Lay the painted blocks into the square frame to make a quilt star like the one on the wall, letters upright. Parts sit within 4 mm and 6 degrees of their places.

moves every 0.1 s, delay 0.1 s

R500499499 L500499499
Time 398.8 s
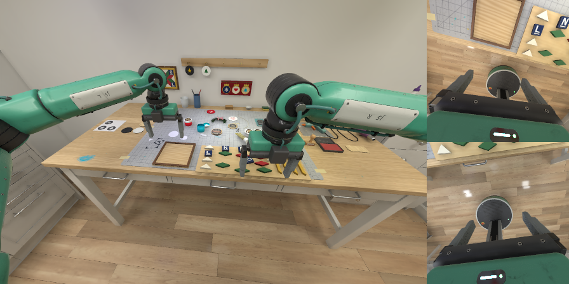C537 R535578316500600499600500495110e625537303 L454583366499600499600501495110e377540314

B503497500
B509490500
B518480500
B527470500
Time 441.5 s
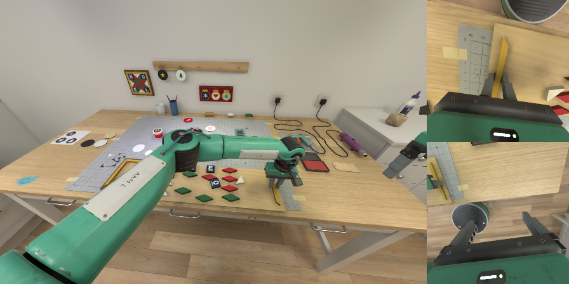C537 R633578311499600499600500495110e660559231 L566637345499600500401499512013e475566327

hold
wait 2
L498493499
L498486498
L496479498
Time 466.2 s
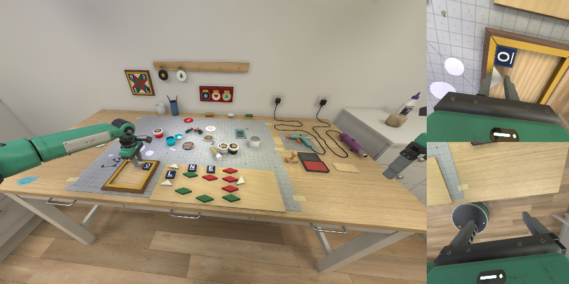C537 R634578311500600499600500495110e661559230 L403637381499600499488499401033e360561301

hold
hold
L500496499
L500491499
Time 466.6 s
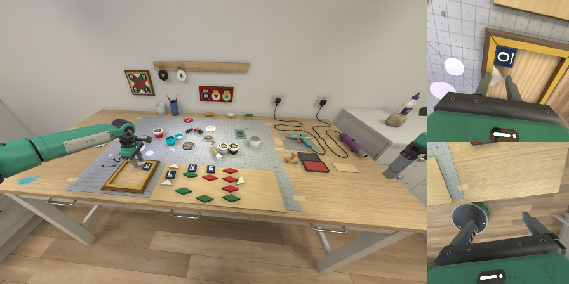C537 R634578311500600499600500495110e661559230 L403636381499600499488499401036e360561301

L505485495
L514479490500502500500
L527478482500504500500
L540482474500506499500
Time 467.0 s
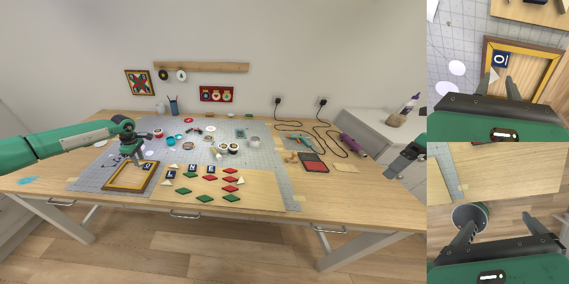C537 R634578311500600499600500495110e661559230 L412628376499600500484499401036e359558300

L551489467500508499500e504492504
L557495464500509500500
L560499463500510500500
L561503462500510500500
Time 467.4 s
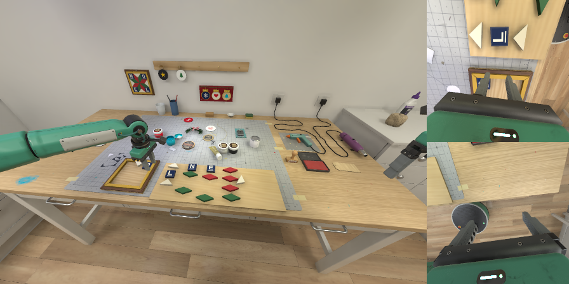C537 R634577311499600499600500495110e660559231 L433625362499600500472500404036e362555304

L560507462499509499500
L559510462499509499500e527502526
L553512466500509499500e528501525
L543512472500507500500e526504522
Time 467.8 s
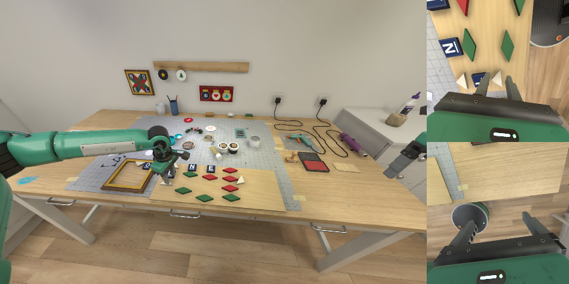C537 R634578311500600499600500495110e660559230 L458629347499600500459500409036e372556314

L529510481499504500500
L515507490500503499500
L506504495
hold
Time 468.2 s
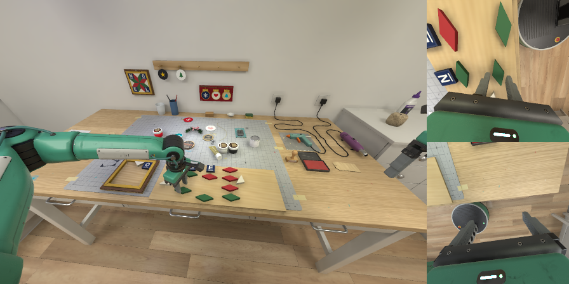C537 R634577311499600499600500495110e660559231 L466632341499600500455500411036e378557318

hold
hold
hold
hold
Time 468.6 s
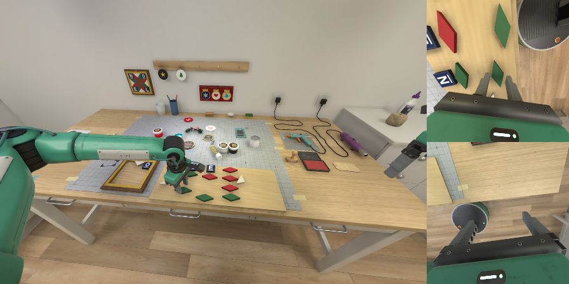C537 R634577311499600499600501495110e660559231 L466632341499600500455500411036e378557318

L498500500
hold
hold
hold
L499504499
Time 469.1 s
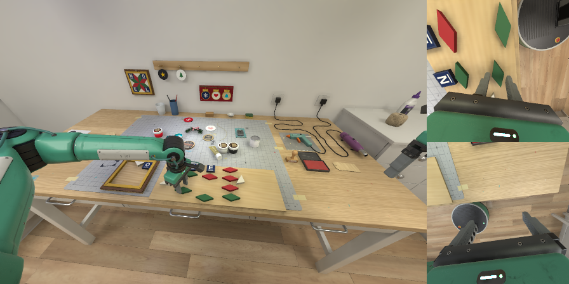C537 R634577311499600499600500495110e660559231 L466633341500600500455500411036e378557318

L499508499
L499509499
L499507499
L499504499
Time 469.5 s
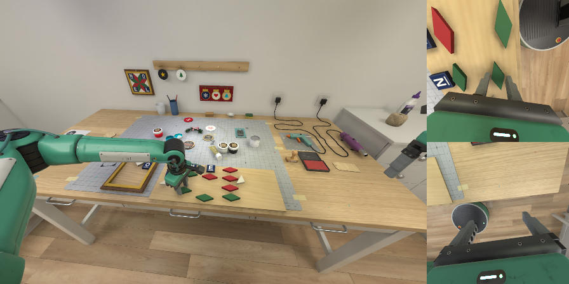C537 R634577311499600499600500495110e660559231 L466636341500600500455500411036e378559318

hold
hold
L499499499500500500488
hold
hold
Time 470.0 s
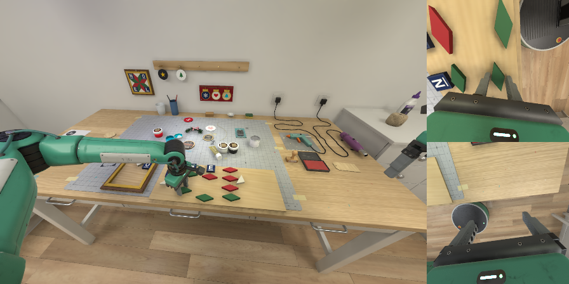C537 R634577311499600499600500495110e660559231 L466636341499600500455500411028e378559318

hold
hold
L499500499500500500495
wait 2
L499494499
L498487499
L497479500500502500500
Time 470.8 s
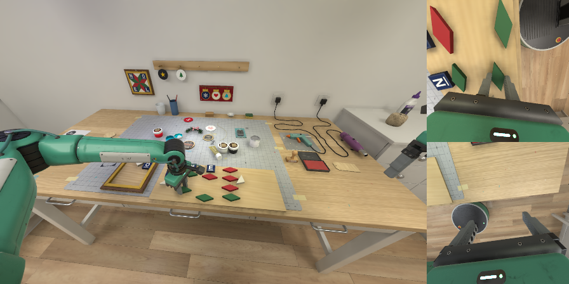C537 R634577311499600499600500495110e660559231 L466634341499600500455500411028e378558318

L494475502500505500500
L486478506500512500500
L476484511500521500500e485491488
L466491517500531500500e481493484
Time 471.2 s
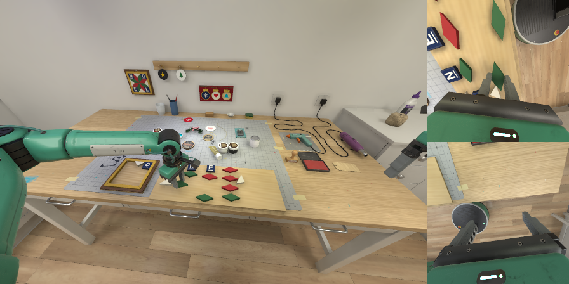C537 R634577311499600499600501495110e660559231 L460626344499600500439499420028e373554315

L458497520500538500500
L454500521500541500500
L454499523500543500500
L454499523500543500500
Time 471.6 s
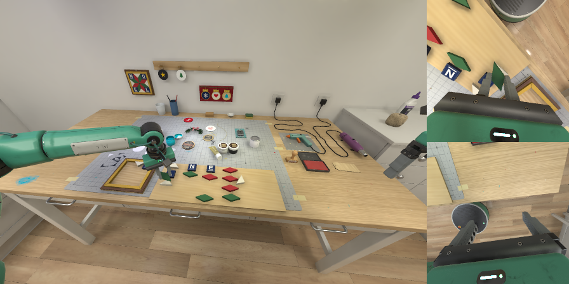C537 R634577311499600499600500495110e661559231 L440625356500600499403500476028e364555306

L454500523500543500500e485501484
L454502523501544500500e488499486
L454504522501544500500
L455507522501542501500
